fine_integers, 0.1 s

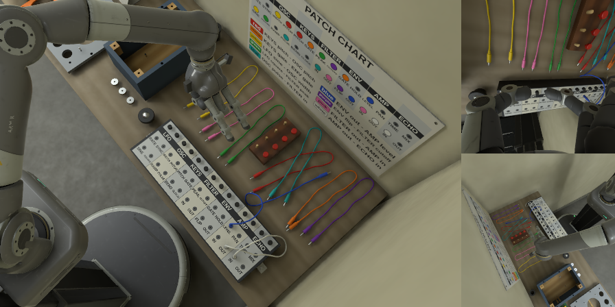R 614 -46 148, -23 -23 -95, -5 -97 24, 24, tips 0 -24 158, 30 124 157, 0 23 160, -30 124 157. Base. Camera 311 -425 1184, 23 22 -95, 66 -75 -2
61432,-4614,14813,28819,-1127,-3204,2357,0,-2413,15782,3034,12438,15683,0,2274,15987,-3034,12444,15657,0,0,0

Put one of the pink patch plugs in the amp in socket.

61835,-3634,10220,29520,1304,-5353,2317,0,-2486,15795,3034,12442,15677,0,2266,15991,-3034,12447,15652,-18,-1,4
